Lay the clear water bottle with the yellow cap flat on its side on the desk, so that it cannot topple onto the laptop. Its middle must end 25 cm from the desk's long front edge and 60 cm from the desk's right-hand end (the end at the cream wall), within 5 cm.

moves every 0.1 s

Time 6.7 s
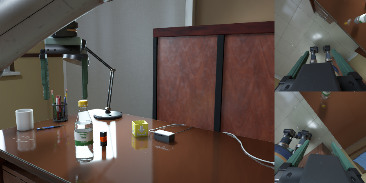C509 R459532418500600500599500511080e491474354 L366512441500600501599500512080e308481411

hold
R500503507503499501500
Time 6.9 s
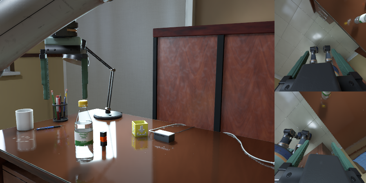C509 R459532418500600500599500511080e491474354 L366512441500600501599500511080e308481411

R501509517507498502500
R502514527512497502500
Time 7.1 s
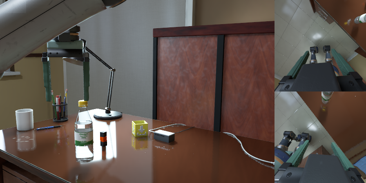C509 R459535423498600507599501513080e492476355 L366512441500600501599500512080e308481411

R502517533515497503500
R502518536516496504500
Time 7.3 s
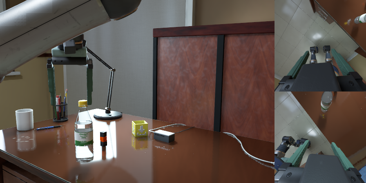C509 R460539430496598518599502515080e494481356 L366512441500600501599500512080e308481411

R502518537517496503500
R501518538517496503500
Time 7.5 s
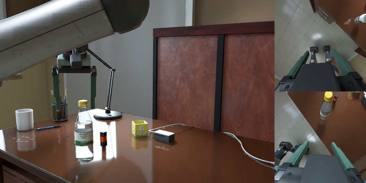C509 R460542437493596528598502518080e496486356 L366512441500600501599500512080e308481411

R501517536517496503500
R501517536517496504500
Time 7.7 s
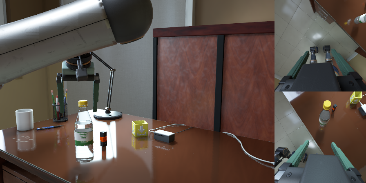C509 R460547447489590542598502522080e497489357 L366512441500600501599500512080e308481411

R501517536517496504500
R501517536517496503500
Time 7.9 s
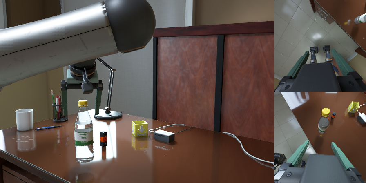C509 R461551455485584552597502525080e498493358 L366512441500600501599500512080e308481411

R500517534516496503500
R500515529514497503500
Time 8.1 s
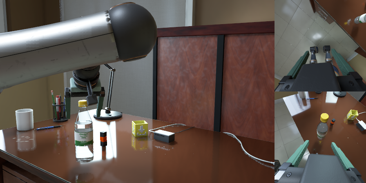C509 R461554462481577561596501529080e499496360 L366512441500600501599500512080e308481411

R499513523512498503500
R499508513508498502500
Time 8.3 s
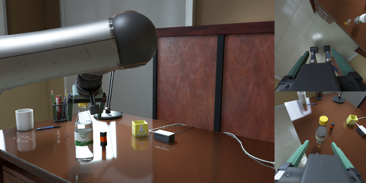C509 R460557466478572566595501530080e500499362 L366512441500600501599500512080e308481411

R500503505
hold
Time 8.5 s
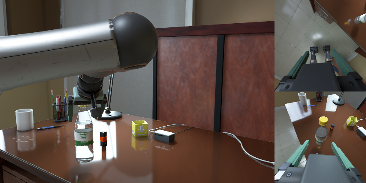C509 R460557467478570567595500531080e500500362 L366512441500600501599500512080e308481411

hold
R500502501
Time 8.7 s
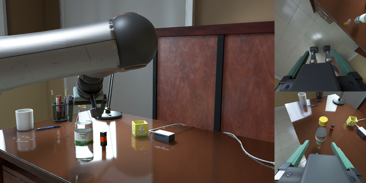C509 R460557467478571567595500531080e500500362 L366512441500600501599500512080e308481411

R498512510
R496524521
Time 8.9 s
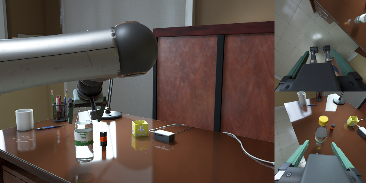C509 R460561470478571567595500531080e500503364 L366512441500600501599500512080e308481411

R494532529500501500500
R492535532
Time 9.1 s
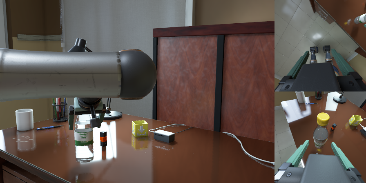C509 R458568477478571567595501530080e500513370 L366512441500600501599500512080e308481411

R491533531
R491529528
